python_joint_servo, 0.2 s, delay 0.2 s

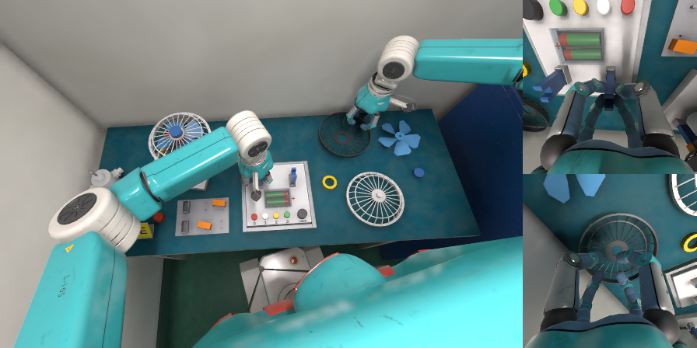R joints 64 55 -79 88 82 -70 -44, 485 -295 96, -1 1 -100, 0 100 1, 30, tips 0 -22 123, 21 0 123, 0 21 123, -21 0 123. L joints 58 22 -67 92 62 -87 17, 405 40 89, 0 -6 -100, -52 85 -5, 12, tips 0 12 121, 13 0 122, 0 -14 122, -14 0 122. Torso joints 519. Base. Camera 168 91 694, 37 -9 -93, -29 -96 -2
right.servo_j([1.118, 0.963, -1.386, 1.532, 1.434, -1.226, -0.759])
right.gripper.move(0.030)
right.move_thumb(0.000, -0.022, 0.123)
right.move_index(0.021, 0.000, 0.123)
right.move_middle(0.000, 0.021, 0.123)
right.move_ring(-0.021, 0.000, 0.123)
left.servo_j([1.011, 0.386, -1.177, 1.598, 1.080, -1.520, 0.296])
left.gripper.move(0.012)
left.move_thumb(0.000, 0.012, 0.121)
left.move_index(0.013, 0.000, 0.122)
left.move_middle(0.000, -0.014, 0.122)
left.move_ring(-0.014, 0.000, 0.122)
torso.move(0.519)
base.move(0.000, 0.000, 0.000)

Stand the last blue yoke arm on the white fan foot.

right.servo_j([1.120, 0.962, -1.385, 1.531, 1.435, -1.228, -0.761])
left.servo_j([1.010, 0.384, -1.204, 1.574, 1.080, -1.489, 0.289])
left.gripper.move(0.000)
left.move_thumb(0.000, -0.014, 0.100)
left.move_index(-0.025, 0.000, 0.085)
left.move_middle(0.000, 0.024, 0.085)
left.move_ring(0.023, 0.000, 0.088)
torso.move(0.518)
base.move(0.000, 0.000, 0.001)
